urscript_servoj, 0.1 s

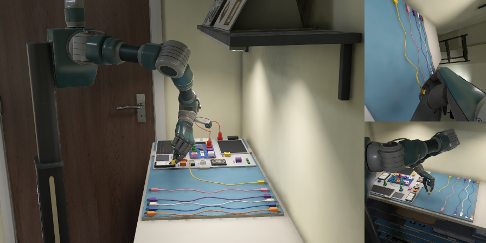R joints 85 50 -127 104 81 -99 141, 332 -314 87, -54 3 -84, -6 -100 1, 3, tips 15 34 124, 16 60 125, 7 45 62, -11 43 56, -22 42 51. Torso joints 855. Camera -222 -1780 593, 36 91 -23, 93 -37 -3
servoj([1.4863, 0.8738, -2.2236, 1.8131, 1.4143, -1.7278, 2.4605])
rq_move(246)
set_thumb([0.015, 0.034, 0.124])
set_index([0.016, 0.060, 0.125])
set_middle([0.007, 0.045, 0.062])
set_ring([-0.011, 0.043, 0.056])
set_little([-0.022, 0.042, 0.051])
set_torso([0.855])

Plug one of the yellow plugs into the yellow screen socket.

servoj([1.5199, 0.8521, -2.2260, 1.8862, 1.2919, -1.7127, 2.4762])
rq_move(255)
set_thumb([0.017, 0.051, 0.119])
set_index([0.019, 0.042, 0.119])
set_ring([-0.010, 0.043, 0.056])
set_little([-0.021, 0.041, 0.051])
